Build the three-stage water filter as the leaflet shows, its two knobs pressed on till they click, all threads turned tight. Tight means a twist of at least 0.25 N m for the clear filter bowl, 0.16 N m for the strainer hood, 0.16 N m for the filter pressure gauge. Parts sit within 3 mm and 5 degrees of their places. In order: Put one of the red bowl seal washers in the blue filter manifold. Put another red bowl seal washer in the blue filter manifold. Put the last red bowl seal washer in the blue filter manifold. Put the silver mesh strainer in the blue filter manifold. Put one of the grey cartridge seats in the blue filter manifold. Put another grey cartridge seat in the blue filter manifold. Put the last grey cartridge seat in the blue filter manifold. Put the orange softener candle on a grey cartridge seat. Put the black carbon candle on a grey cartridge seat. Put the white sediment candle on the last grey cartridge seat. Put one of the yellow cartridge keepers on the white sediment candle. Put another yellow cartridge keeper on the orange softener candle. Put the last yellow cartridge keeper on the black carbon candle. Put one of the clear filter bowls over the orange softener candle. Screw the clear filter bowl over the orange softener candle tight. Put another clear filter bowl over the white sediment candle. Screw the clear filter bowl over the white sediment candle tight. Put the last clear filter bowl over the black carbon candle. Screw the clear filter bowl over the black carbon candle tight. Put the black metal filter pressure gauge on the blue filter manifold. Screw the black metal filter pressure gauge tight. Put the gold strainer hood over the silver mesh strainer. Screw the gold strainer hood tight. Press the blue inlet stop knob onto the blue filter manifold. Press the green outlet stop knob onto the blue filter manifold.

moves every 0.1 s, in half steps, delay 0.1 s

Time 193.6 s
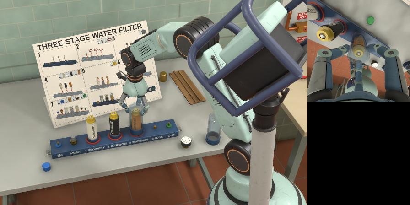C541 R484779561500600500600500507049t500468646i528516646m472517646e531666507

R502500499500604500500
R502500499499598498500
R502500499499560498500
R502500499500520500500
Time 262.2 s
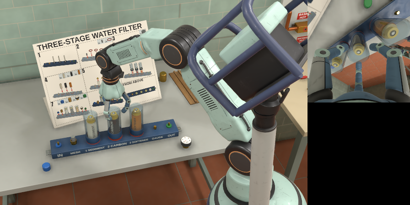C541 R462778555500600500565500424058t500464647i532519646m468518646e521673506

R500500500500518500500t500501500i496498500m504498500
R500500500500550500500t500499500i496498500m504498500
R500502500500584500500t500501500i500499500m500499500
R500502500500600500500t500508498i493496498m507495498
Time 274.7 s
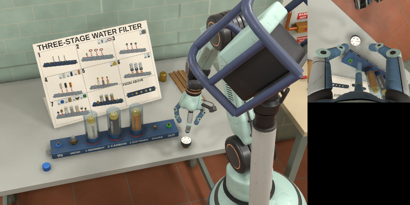C541 R534792547492599491415489448058t500463647i531518646m468519646e550658507

R500554500503472503500
R500532500503484501500
hold
R500502500501498502500
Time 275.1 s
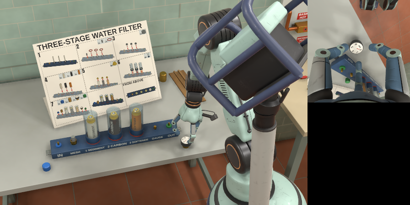C541 R534803547492599491427488433058t500463647i531518646m468519646e548663514

hold
hold
hold
R499510503
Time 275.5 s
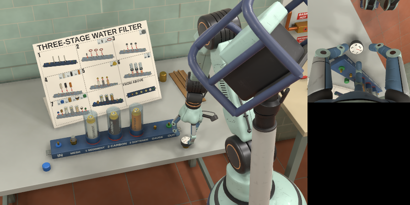C541 R534803547491599492427488433058t500463647i531518646m468519646e548663514

R497522505
R497532505
R499534504
R500528500
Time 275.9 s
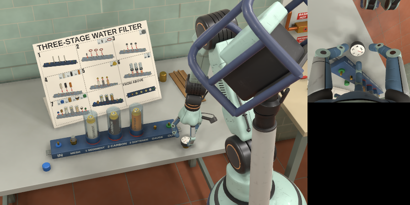C541 R534808548491599491427487432058t500463647i531518646m468519646e546667519

R500518500
R500508500
R500502500
hold
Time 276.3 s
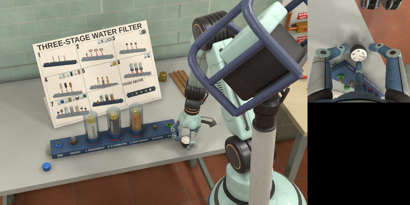C541 R534812548491599492427487433058t500463647i531518646m468519646e545668521

hold
Rt500505500i496498500m504498500
hold
Rt500505500m504498500
Rt500505500i497498500m504498500
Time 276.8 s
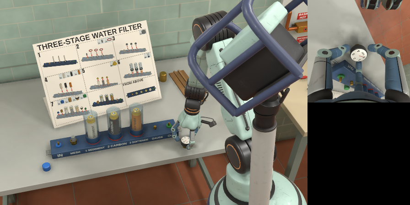C541 R534812548491599492427487433049t500468647i528517646m471517646e545668521

Rt500505500i497498500m504498500
Rt500505500i497498500m504498500
Rt500506499i497498500m504498500
Rt500503499i497498500m504497500
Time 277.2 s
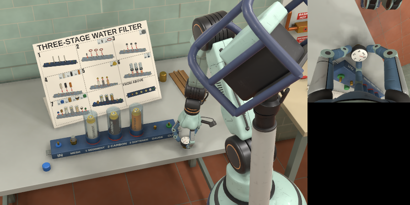C541 R534812548491599492427488433041t500473647i525515646m475515647e545668521

Rt500501500i500499500m500499500
Rt500505498i495497498m505496498
Rt500510497i489494496m510494496
Rt500512495i486492494m514492494
R500496500
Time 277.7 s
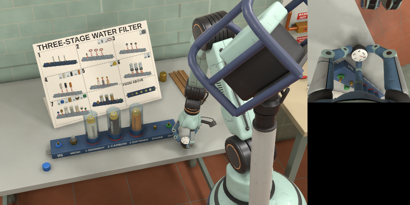C541 R534812548491599492427487433038t500474646i524514646m476514646e545668521

R500480500
R498460501t500510496
R492434503500502500500
R485418507500504500500
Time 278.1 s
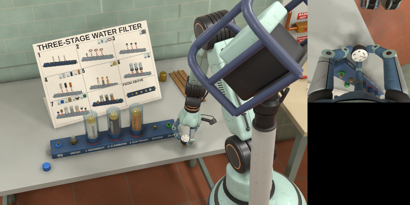C541 R534805548491599492427488433038t500475646i524514646m476514646e547663514

R477424512499504498500
R467440520499504498500
R454468526500504500500
R444494529500504500500
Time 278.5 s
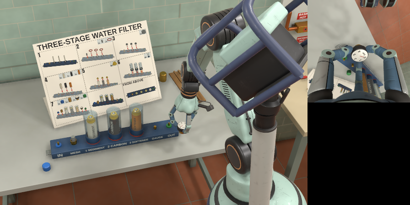C541 R528790552491599492425488435038t500475646i524514646m476514646e548659507

R432516537498504501500
R422532543499504503500
R423532541501504502500
R432524536
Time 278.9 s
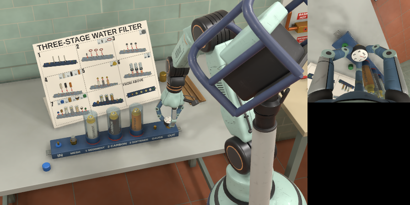C541 R513794560491599491423488437038t500475646i524514646m476514646e540666515

R452516527501502502500
R470508517500502500500
R485502507
R494500502503502501500
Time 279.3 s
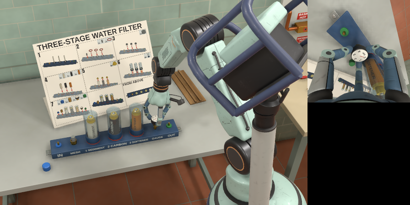C541 R503797566491599492422488439038t500475646i524514646m476514646e536671518

R500500500
hold
hold
R500508500500496500500
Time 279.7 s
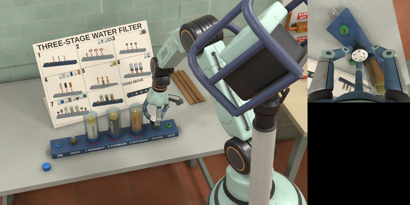C541 R503797566491599493422488439038t500475646i524514646m476514646e536670518

R503514501
R501516502498498501500
R500516500
R500516500
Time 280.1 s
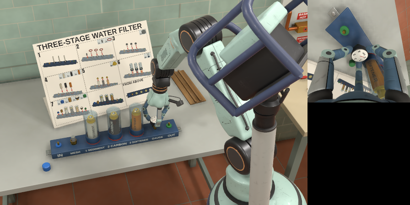C541 R503800566491599492423488438038t500475646i524514646m476514646e535673520

R500512500
R500506500
hold
hold
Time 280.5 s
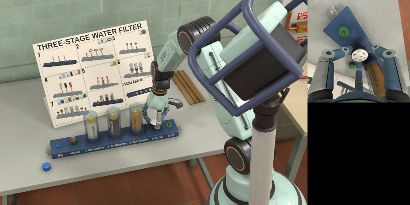C541 R503802566491599492423488438038t500475646i524514646m476514646e535673521

hold
R502502499500502500500
R502502499500508500500
R501502497500516500500
R501502497500524500500
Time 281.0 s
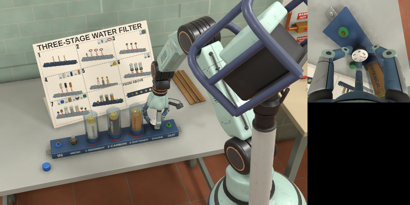C541 R503803566490599493419488443038t500475646i524514646m476514646e535673521

R501502497500532500500
R501502497500538500500
R501502497499540498500
R501502497499540498500
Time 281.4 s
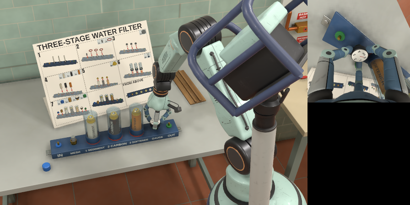C541 R503803566489599496407488466038t500475646i524514646m476514646e535672520

R501502497500538500500
R501502497500540500500
R501502497500540500500
R501500497500538500500
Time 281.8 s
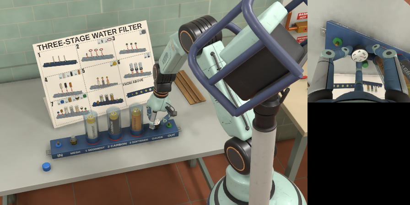C541 R503803566488599499401488495038t500475646i524514646m476515646e535671519

R501502497500538500500
R501502497500534500500
R499502498500526500500
R499502498499518498500
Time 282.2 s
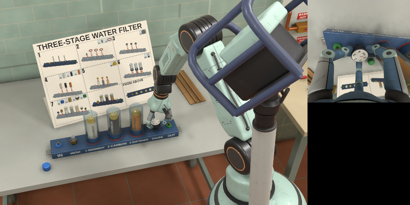C541 R503803565488599502403487519038t500475646i524514646m476514646e535670518

hold
hold
Rt500509497i487493495
hold
R500500500
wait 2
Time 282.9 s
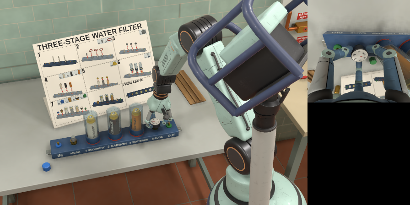C541 R503802565489599502403488522038t500475646i524514646m476514646e535670517

hold
R500500500
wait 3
Rt500507498i490496497m509494496
R501502497500498500500t500502499i497499499m503498499
Rt500499500i501501500m499501500
R500502500501496502500t500496500i503501500m497502500
R500502500500488506500t500493500i505502500m496502500
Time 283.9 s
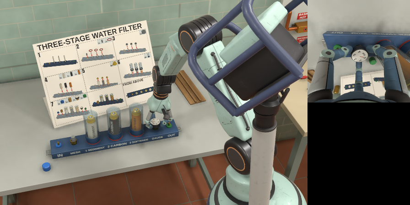C541 R503803565488599503403488520042t500473646i525516646m474515646e535670517

R501500502497480511500t500490500i508503500m494503500
R501500504495474516500t500493500i504502500
R503500501494470521500t500497500m498501500
R503500501497468522500
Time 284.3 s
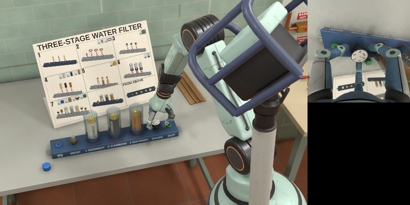C541 R503803565476597497403476502056t500464646i531518646m469518646e538671520

R501500502499468522500
R501500502502466518500
R501500502507460515500
R500502500519438513500
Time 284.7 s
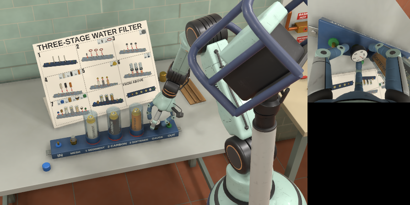C541 R503802566465593491410464476055t500464646i531518646m469518646e541672524

R500502500531414511500
R500502500537404511500
R500502500535408511500
R502502499521442506500
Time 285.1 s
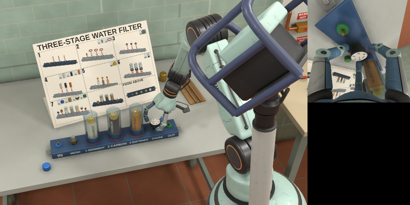C541 R503803566464593491450472418055t500464646i531518646m469518646e541673524

R500502500507480502500
hold
R500500500
Rt500505500i497498500m504497500
R500500500501500497500
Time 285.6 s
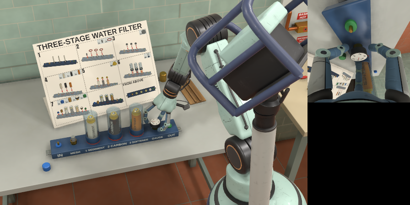C541 R503803566464593490457475413055t500465646i531518646m469518646e541673525

R500500500503502495500i497498500
R500498500502502493500t500505500i497498500m504498500
R500498500500502494500i497498500m504498500
R498500501500508494500t500505500m504498500
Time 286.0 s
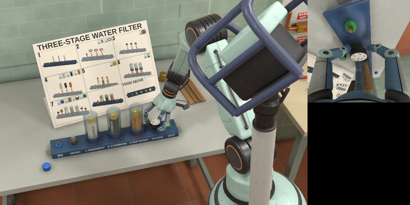C541 R503803566468594492456477413045t500470647i527515646m474515647e540672523

R498500501496518493500t500499500i497498501m499500500
R499500498485550492500i497498501
R499502498474584492500i499500501
R500502500470598491500t500506498i497499498m506497498
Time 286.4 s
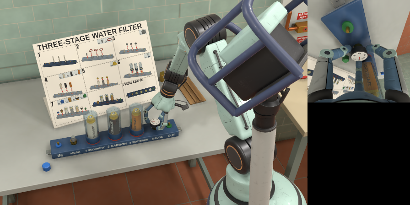C541 R503803566471595492432474432043t500470647i525514647m474515647e539672523

R500502500469602489500t500509498i493496497m510494497
R500502500469604489500t500511497i489494495m513493496
R500500500470602491500
R502500499470602491500m509493497
